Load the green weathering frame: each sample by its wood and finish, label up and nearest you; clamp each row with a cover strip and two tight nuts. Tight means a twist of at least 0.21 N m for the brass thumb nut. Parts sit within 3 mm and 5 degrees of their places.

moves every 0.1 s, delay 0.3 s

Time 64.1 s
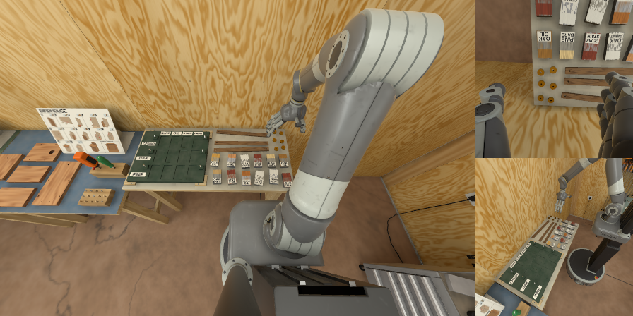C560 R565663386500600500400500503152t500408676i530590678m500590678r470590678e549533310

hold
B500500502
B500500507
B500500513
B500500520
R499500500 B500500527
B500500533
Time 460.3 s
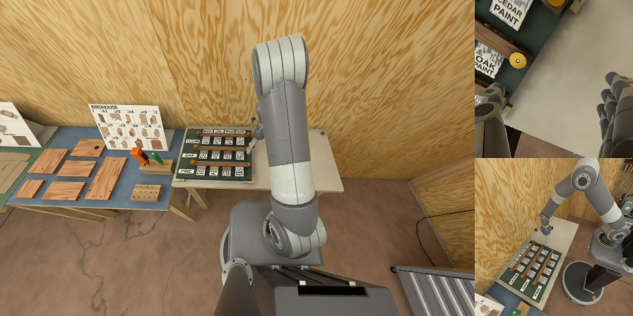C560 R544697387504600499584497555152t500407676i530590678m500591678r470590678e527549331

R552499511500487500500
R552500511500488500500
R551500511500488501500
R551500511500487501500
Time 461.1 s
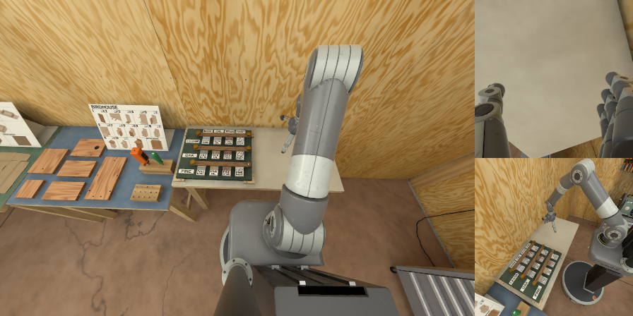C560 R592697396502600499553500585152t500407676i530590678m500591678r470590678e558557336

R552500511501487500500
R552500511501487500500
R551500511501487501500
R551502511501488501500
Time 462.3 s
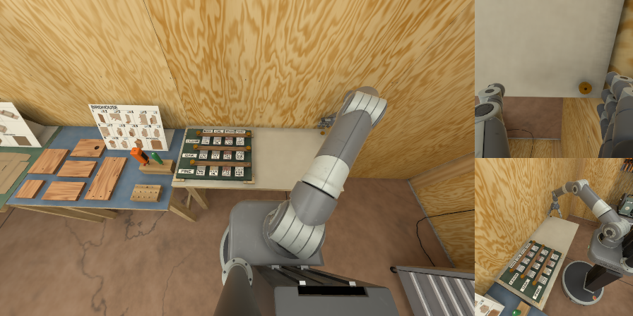C560 R646705407500600499506501600152t500407676i530590678m500591678r470590678e593590339

hold
R499501500500499500500
R499506500
R500510500
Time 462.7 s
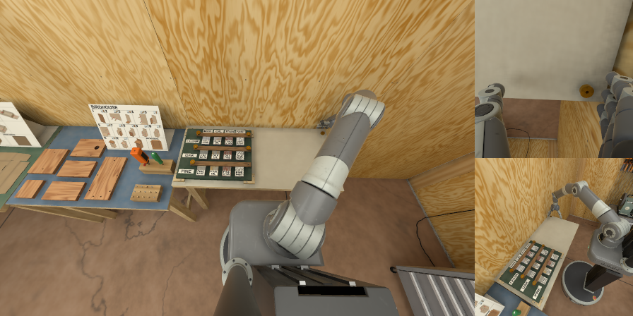C560 R647707407500600500505500600152t500407676i530590678m500591678r470590678e594590339

R500513500
R500513500
R500511496
R500508491
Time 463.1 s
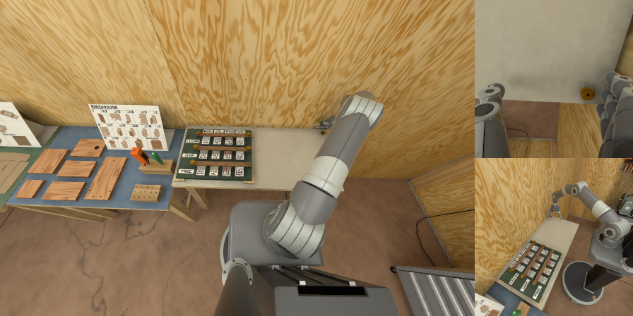C560 R646711407500600500504500600152t500407676i530590678m500591678r470590678e594593340

R499503488
R499500486
R499500485
R500500486
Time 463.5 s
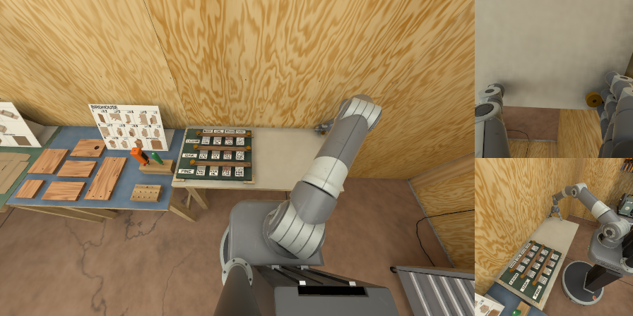C560 R646715404500600500504500600152t500407676i530590678m500591678r470591678e595592339

R500500487
R500499490
R499500493
R499500495
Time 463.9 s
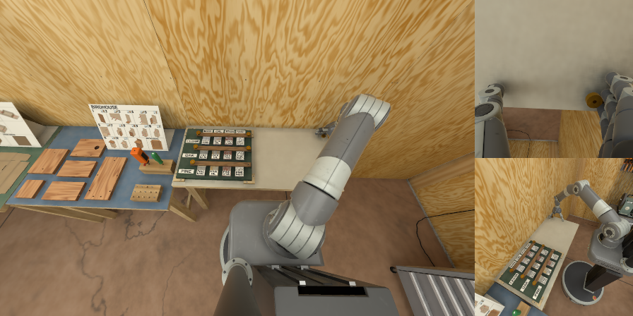C560 R646715399500600500504500600152t500407676i530590678m500591678r470591678e595587337

hold
hold
R500500503
R500499506
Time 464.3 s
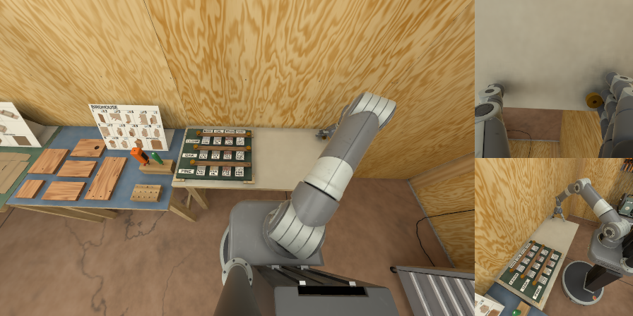C560 R646715396500600500504500600152t500407676i530590678m500591678r470591678e596586336

R500495505
R500491504
R500488502
R500487500
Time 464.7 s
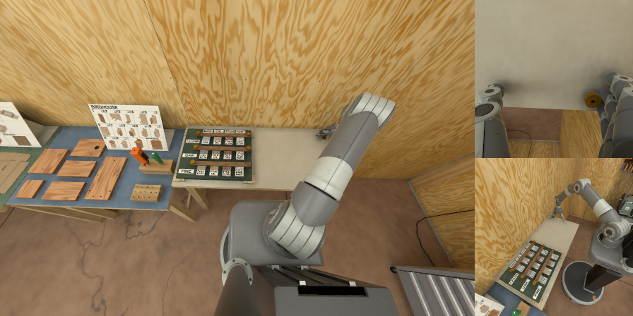C560 R646714398500600500504500600152t500407676i530590678m500591678r470591678e595586336

R500492499
hold
hold
hold
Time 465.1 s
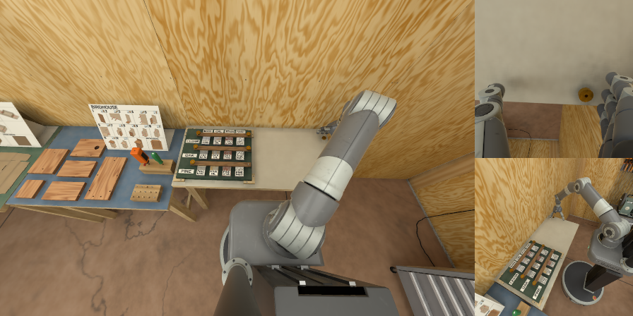C560 R646710398500600500504500600152t500407676i530590678m500591678r470591678e595583336

R500497501500497500500t500505500i500495500m500495500r500495500
R500494501500493500500t500513500i500487500m500488500r500487500
R501494503500490500500i500488500m500488500r500488500
R501495505500487500500t500511500i500489500m500489500r500489500
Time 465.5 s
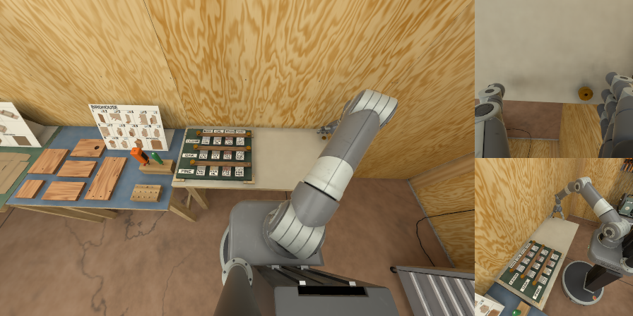C560 R646709398500600500502500600152t500408676i530589678m500589678r470589678e595583336

R502497507500484500500t500508500i500489500m500489500r500489500
R502498508500481500500t500507500i500488500m500489500r500488500
R502499508500478500500t500506500i500488500m500489500r500489500
R502500507500476500500t500507500i500488500m500489500r500489500
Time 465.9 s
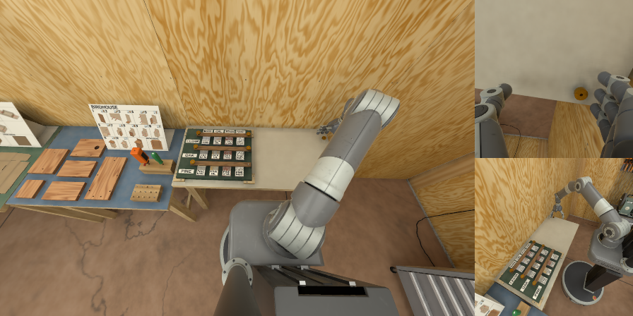C560 R646707400500600500486500599132t500421676i530575678m500576678r470575678e596584335

R502500507500474500500t500507500i500488500m500488500r500488500
R502500508500474500500t500508500i500488500m500488500r500488500
R502500508500475500500t500509499i500488500m500488500r500488500
R503500508501475500500t500510500i500488500m500488500r500488500
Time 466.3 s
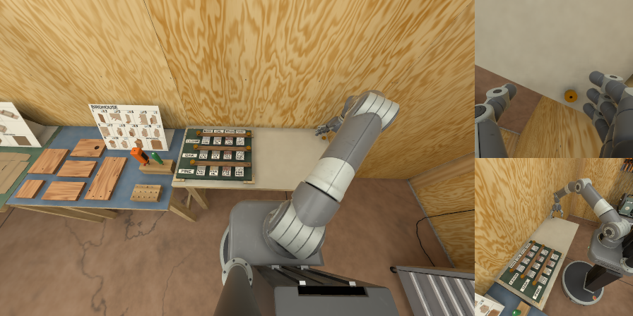C560 R647707403500600500453500588111t500428676i530560678m500562678r470561678e598587335

R502500508501474500500t500511500i500488500m500488500r500488500
R502500507500474500500t500511500i500488500m500488500r500488500
R502500508500475500500t500511500i500488500m500488500r500488500
R502500508500475500500t500510500i500488500m500488500r500488500
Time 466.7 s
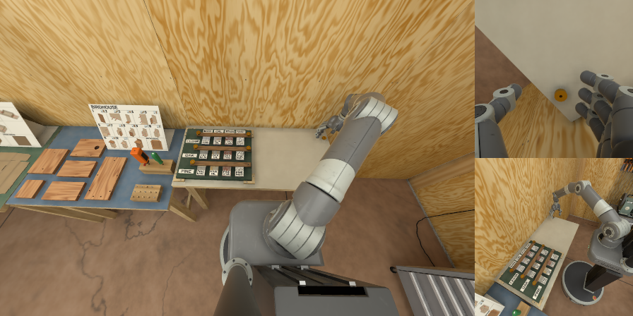C560 R649707407500600500422500563087t500438676i530546678m500548678r470547678e600591334

R502500507500477500500t500511500i500495500m500489500r500494500
R502499508500480500500t500512500i500495500m500494500r500495500
R502500507500483500500t500512500i500497500m500496500r500496500
R502501507500486500500t500512500
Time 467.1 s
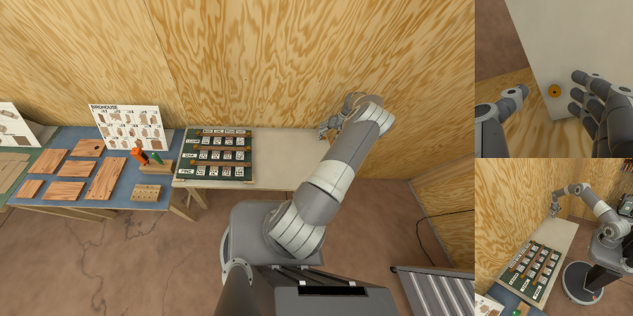C560 R649707410500600500404500528061t500450676i530532678m500534678r470533678e601596335

R501500506500489500500t500505500i500499500r500499500
R500500504500492500500t500507498i500496499m500496499r500495499
R500499502501496500500t500504500i500499500m500499500r500499500
Rt500506500
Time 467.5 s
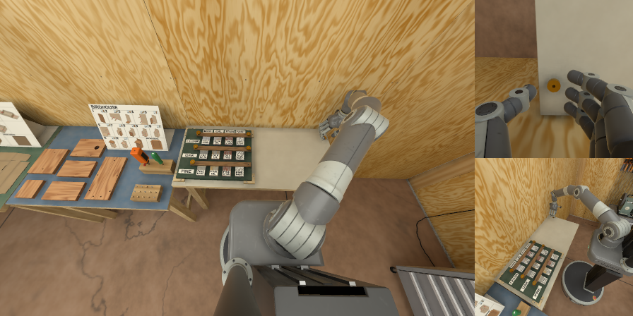C560 R650707413500600500400500504043t500463676i530529678m500529678r470529678e601601336

R501500500t500503500i500499500m500499500r500499500
Rt500511497i500495499m500495499r500495499
Rt500501500i500501500m500501500r500501500
hold
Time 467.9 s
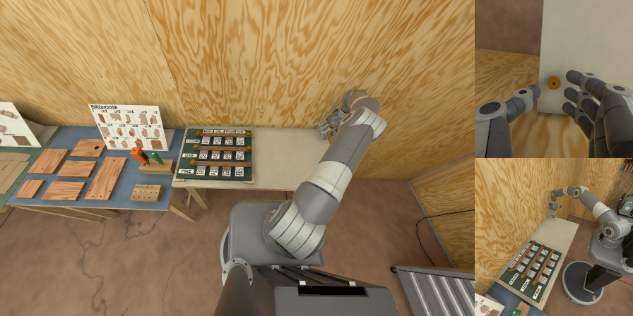C560 R650707414500600500400500498036t500468676i530527678m500527678r470527678e601601336

R499504500
R499508500
R499513500
R500514500
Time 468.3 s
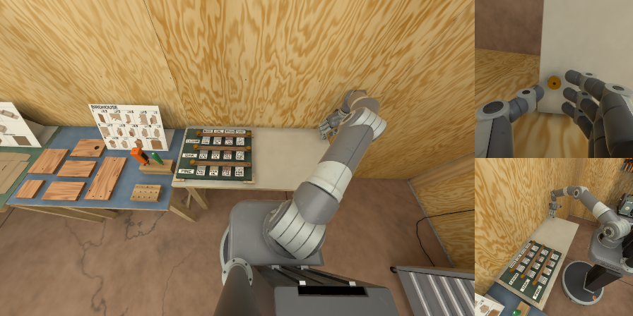C560 R650707414500600500400500498034t500470676i530528678m500527678r470527678e602601336

R500513501
R500510501
R499508500
R500504500
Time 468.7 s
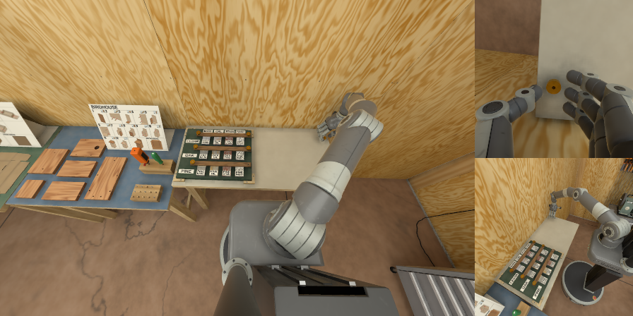C560 R650713414499600500400499498035t500470676i530528678m500528678r470528678e602606337

R500502500
hold
hold
Ri500496500m500496500r500496500
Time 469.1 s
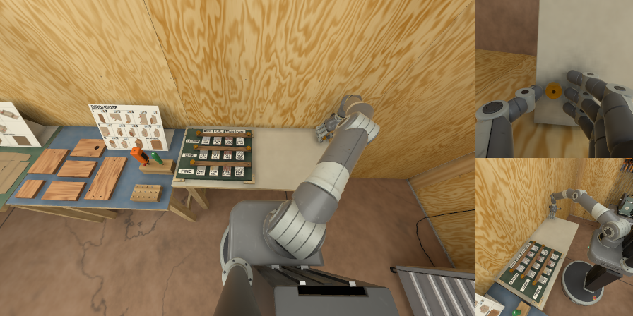C560 R650715414500600500400500498035t500470676i530528678m500528678r470528678e602608337

Ri500490500m500495500r500495500
Ri500494500
Ri500495500m500495500r500495500
Ri500497500m500495500r500495500
Rm500495500
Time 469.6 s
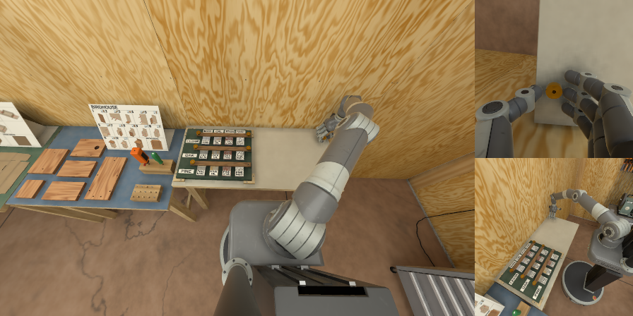C560 R650715414500600500400500498031t500469676i530521678m500523678r470523678e602607337

Rt500504499i500499499m500500499r500500499
Rt500505498m500500499r500501499
Rt500505499
Rt500505499i500499500m500499500r500499500
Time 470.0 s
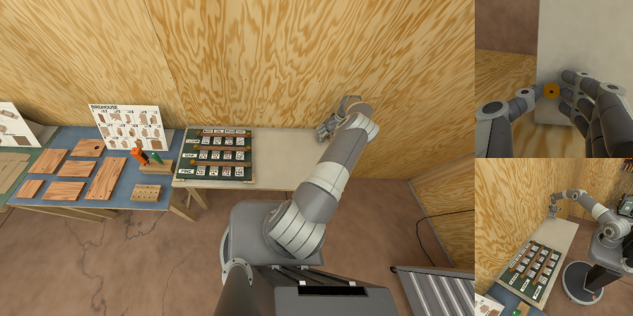C560 R650715414500600500400500498027t500470676i530519677m500520678r470520677e602607337

R499498500m500498499
R500495500
R500491500i500499500m500496499
R500483500i500499500r500499500
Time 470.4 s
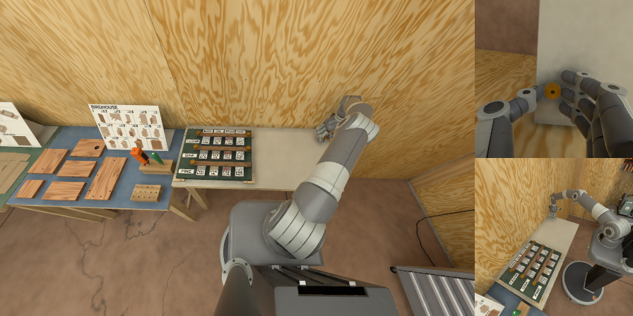C560 R650715414500600500400500498025t500473675i530518677m500521678r470520677e602607337

R500474500500499500500t500503500
R497464498500496500500i500499500m500495499
R491459496499492500500t500504499i500499500r500499500
R478466491499489500500t500505499i500498500
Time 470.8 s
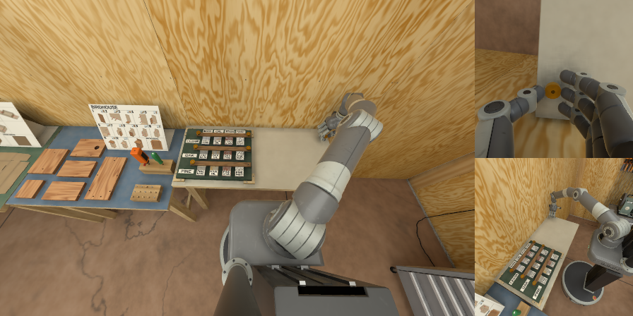C560 R650708414500600500400500497024t500474675i530517677m500521678r470519677e601602336

R465478486500488500500t500506498m500494498r500498499
R458488482500487500500t500507498i500498499m500493498
R454494480499486500500r500498500
R452498480499486501500t500507498i500498499m500492498r500498500
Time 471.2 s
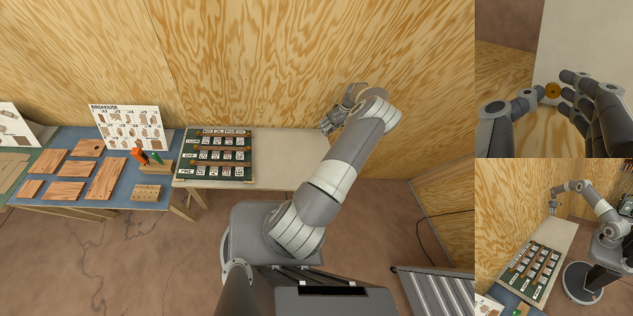C560 R641694411500600501402500482024t500474675i530516677m500521678r470518677e599582332

R451499480499486501500
R452499479499486501500m500491497
R452499480500486501500i500499500m500490497r500499500
R453500480500486500500i500499500
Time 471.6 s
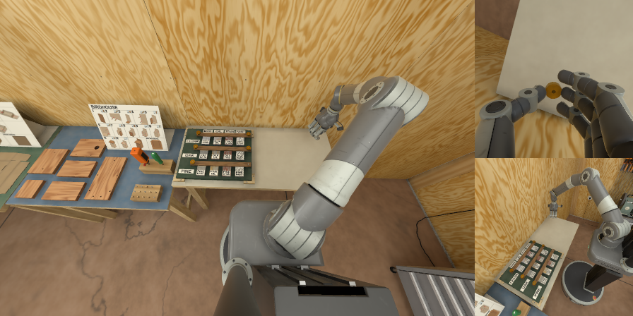C560 R620693402500600500408501462023t500476675i530514676m500522678r470516677e593566326

R452500480499486500500
R452500479499486501500
R452500480499486501500
R453499480499486500500
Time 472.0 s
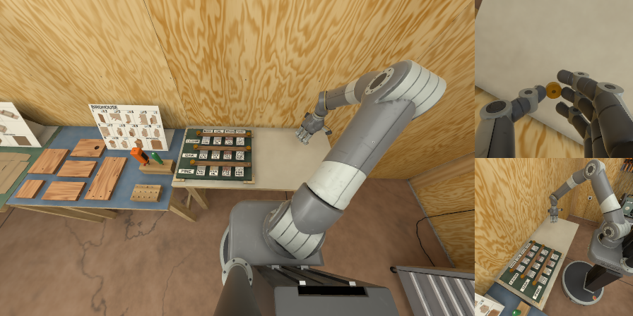C560 R596693392501600500420501440023t500476675i530513676m500522678r470515677e586556322

R452499480500486500500
R451500480500486501500
R452500479499486501500
R453500479499486501500
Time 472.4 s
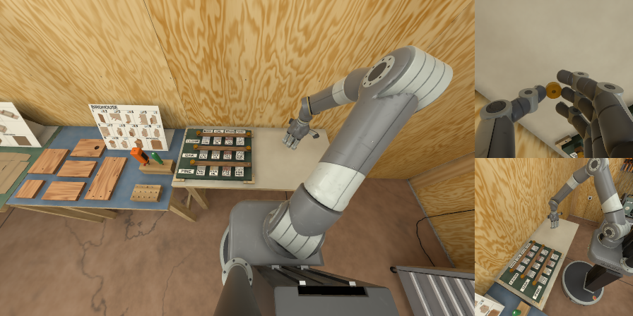C560 R575693384501600501435501424023t500476675i530513676m500522678r470515677e578549320

R452500480500486500500
R452500480500486500500
R452499480499486501500
R453499480499486501500
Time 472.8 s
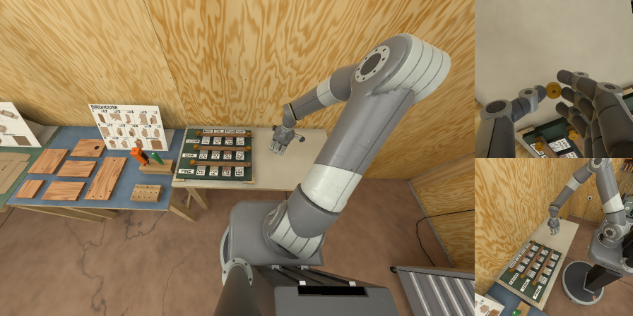C560 R553693375501600501452501412023t500476675i530513676m500522678r470515677e569544319

R453500480500486500500
R454501480500486500500
R456502482500486500500
R464506485499486501500
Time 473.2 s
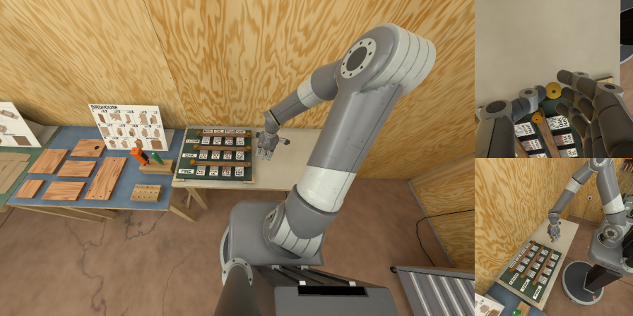C560 R535693367500600500470500405023t500476675i530513676m500522678r470515677e560541319

R474509488499486501500
R486510493500488501500
R495509498500490500500
R499506500500494500500m500489497r500499500
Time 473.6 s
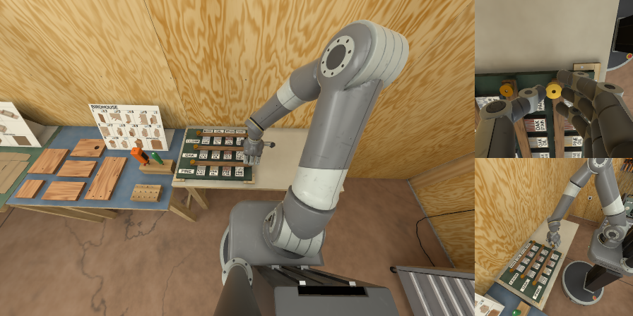C560 R519695361500600500491500400023t500476675i530513676m500522678r470515677e552542322

hold
hold
hold
R500501499
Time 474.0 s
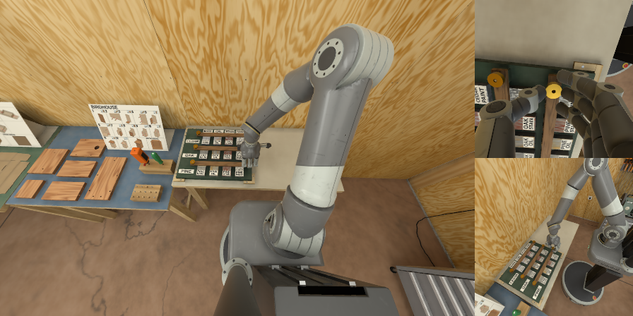C560 R517698360500600500501500400023t500476675i530513676m500521679r470514677e551543324

R499502498
R498503498
R499504498
R500504499
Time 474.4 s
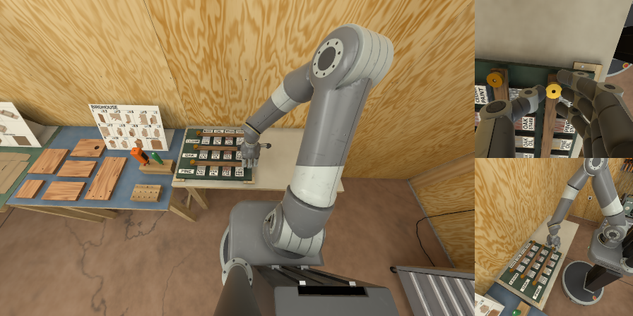C560 R517699360500600500501500400023t500476675i530513676m500521679r470514677e551543324

R500504500
R500504500
R500504500
R500504500
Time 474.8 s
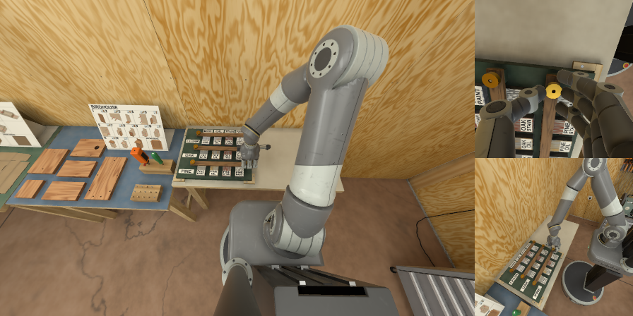C560 R517700359500600500501500400023t500476675i530513676m500521679r470514677e550544326

R500504500t500506499i500499500m500488496
R500504500
R500503500
Rt500505499i500501501m500491497r500501500
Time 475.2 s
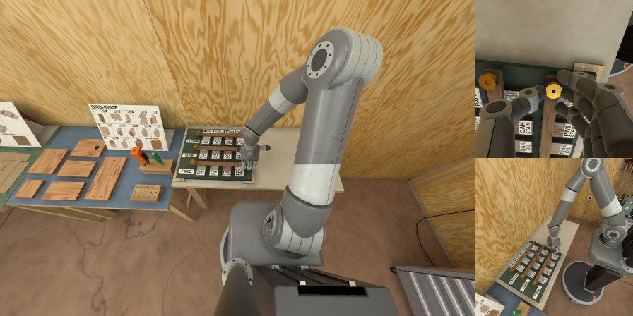C560 R517702359500600500501500400022t500476675i530513676m500521679r470514677e549545327

hold
Rt500507498i500499500m500490497r500499500
Rr500499500
Rt500508498
R501501500500510500500r500499500
R501501500500523500500i500499500m500489497
R500501500500536500500
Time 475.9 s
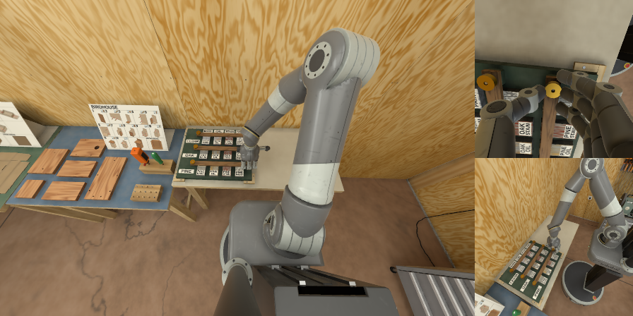C560 R517703359500600500501500400021t500475676i530512676m500520678r470513676e549546328

R500501501500547500500
R501501500500552500500
R501501500500553500500
R501501500499553500500
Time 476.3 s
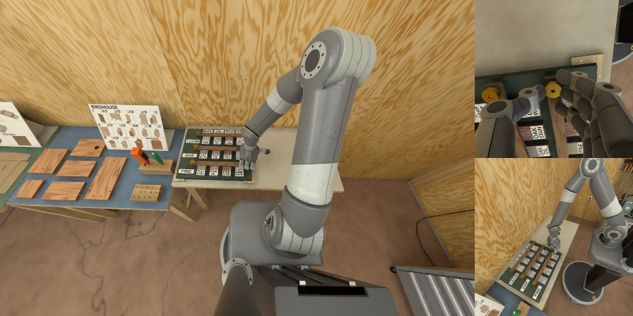C560 R517703360500600500461500408021t500475676i530511676m500519678r470513676e544545327

R501501499499553500500
R501501499500553500500
R501501498500553500500
R501502498500553500500
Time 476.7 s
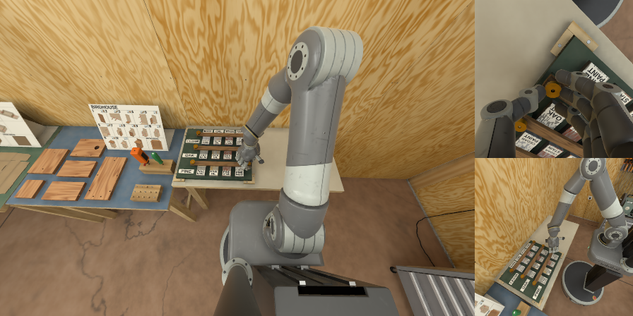C560 R517703360500600500407500464021t500475676i530511676m500519678r470513676e537543325

R500502498499553500500
R500501498499553500500
R500501498500553500500
R499501498500552500500
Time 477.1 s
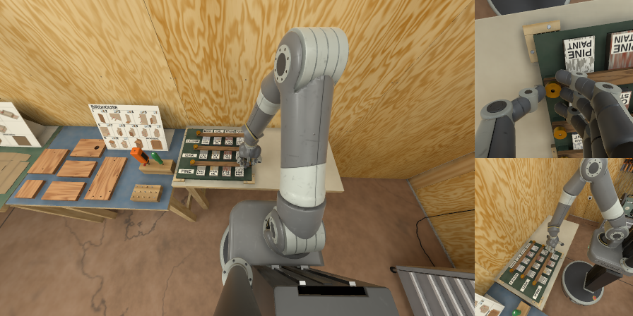C560 R518703361500600501409500542021t500475676i530511676m500519678r470513676e530543324

R499502498500549500500
R498502498500541500500
R498501498500531500500
R498501499500518500500e489502498
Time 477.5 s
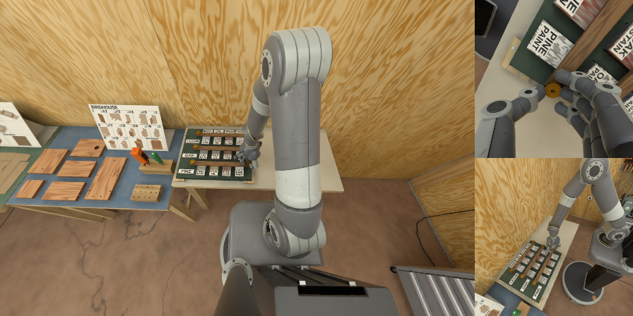C560 R518703361500600500467500594021t500475676i530511676m500519678r470513676e523543323

hold
R497501500500501500500
hold
R500500500
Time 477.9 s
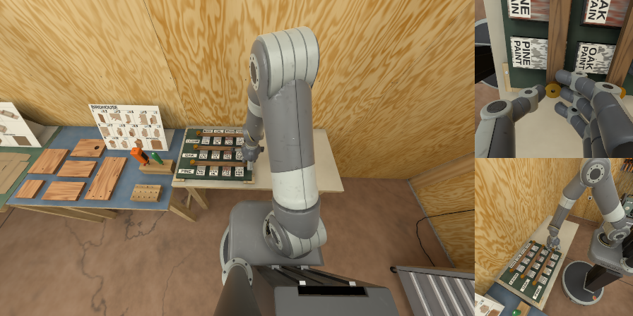C560 R518703360500600500505500600021t500475676i530511676m500520678r470513676e519543321

hold
hold
hold
R500500500
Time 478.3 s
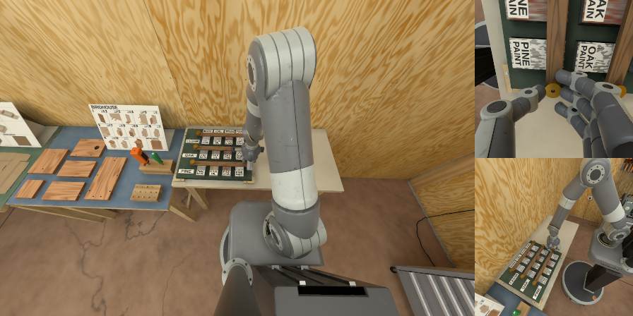C560 R519703360500600500505500600021t500475676i530511676m500520678r470513676e520543321

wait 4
R499500500t500504499m500494498
R498501500t500501500m500499500
R497502500t500499500i500502500m500501500r500502500
Rt500497500i500503500m500502500r500503500
Rt500496500i500505500m500503500r500505500
Rt500493500i500511501m500507500r500511501
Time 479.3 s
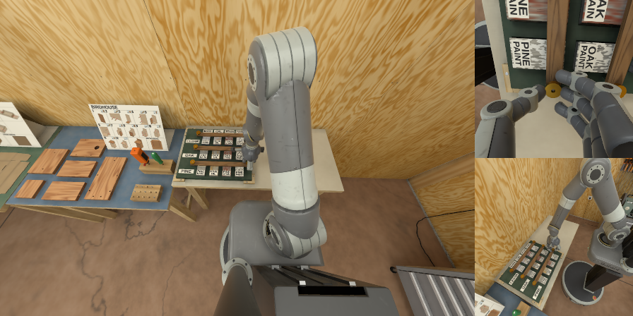C560 R518703360500600500505500600024t500474676i530511676m500521679r470513676e519543321

Rt500494499i500513501m500507499r500511501
Rt500498499i500511501m500504499r500509501
Rt500501500r500505501
Rt500502500
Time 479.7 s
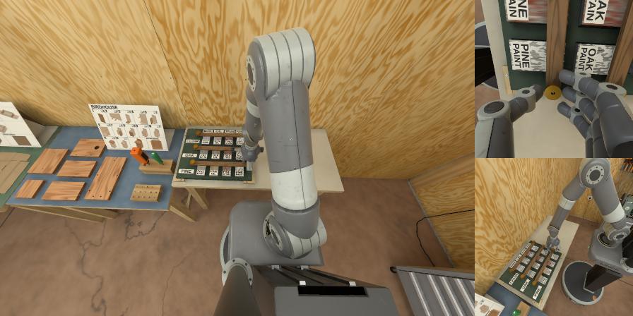C560 R518703360500600500505500600035t500468676i530521677m500527679r470522677e519543322

R494500503i500502500r500502500
R481500509r500501500
R471500507
R470500496
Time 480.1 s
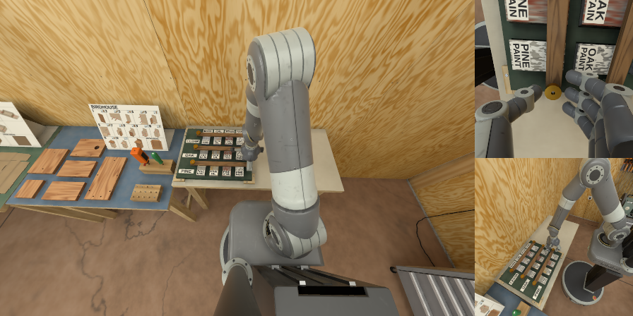C560 R517703361500600500505500600036t500469676i530527678m500528678r470527678e518543322

R483500485
R503500482
R520500486
R530500493
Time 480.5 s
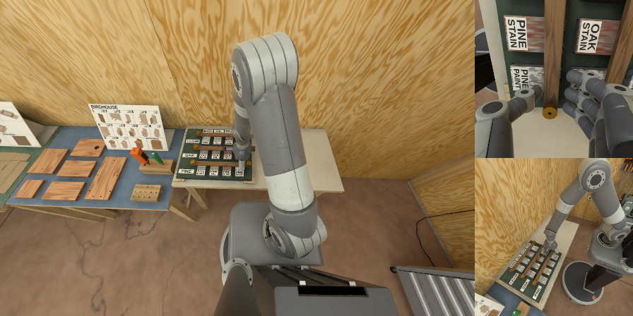C560 R507703359500600500505500600036t500469676i530528678m500528678r470528678e512544320

R536500495
R536500496r500492498
R535500499m500492499r500498500
R530500507i500499500m500491499
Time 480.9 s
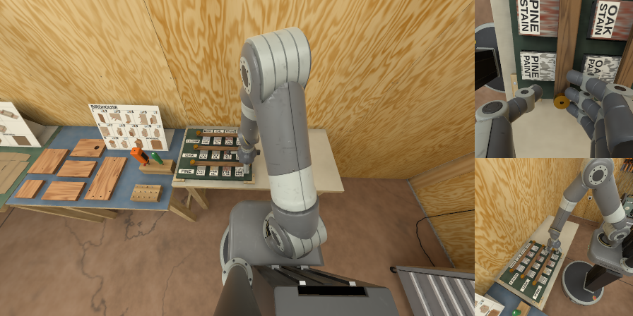C560 R517703356500600501504499600042t500469676i530528678m500535679r470530678e519542320

R518501513m500497500
R496500518i500495500m500501500
R478500518i500498500m500501500
R471500511m500501500
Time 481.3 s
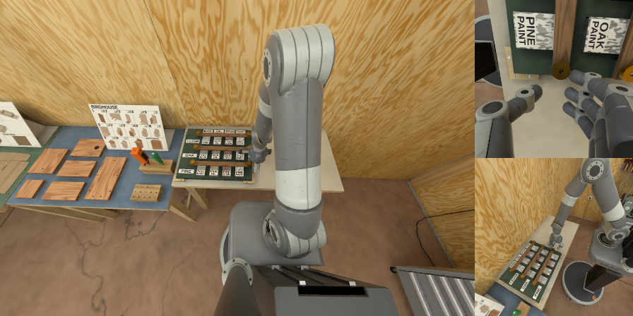C560 R528703360500600500505500600034t500469676i530529678m500527678r470528678e526542323

R470500504i500501500
R467499501
R466500498t500507499
R470500490t500507499
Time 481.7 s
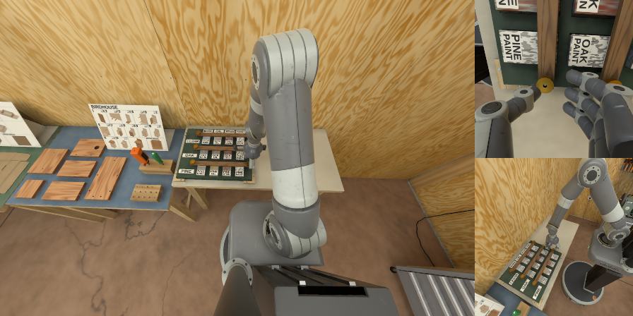C560 R518703363500600500505500600040t500464677i530528678m500528678r470528678e519544323

R484500483t500503500
R504499482t500501500
R520500486t500499500
R530500493
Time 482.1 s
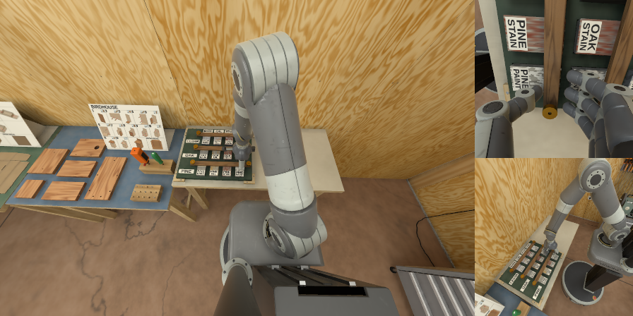C560 R506703360500600500505500600034t500471676i530528678m500528678r470528678e512544320

R536500495
R536500496r500493498
R535501499m500493498r500498499
R530500507i500499500m500492498
